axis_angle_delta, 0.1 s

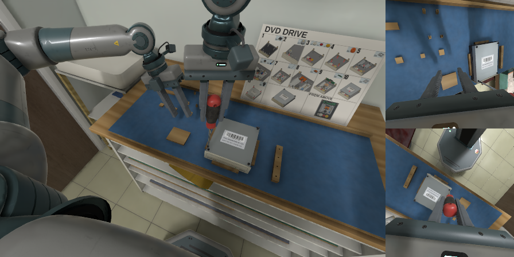R 419 104 204, 0 1 -100, -40 92 1, 33. L 506 238 79, -1 -40 -92, -2 -92 40, 50. Camera 126 32 509, 59 25 -77, 39 -92 0

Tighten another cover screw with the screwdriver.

right position: -0.1 0.1 0.0; rotation: 0.00 0.00 1.00 39.0; gripper: 2.3
left position: 0.0 0.0 0.0
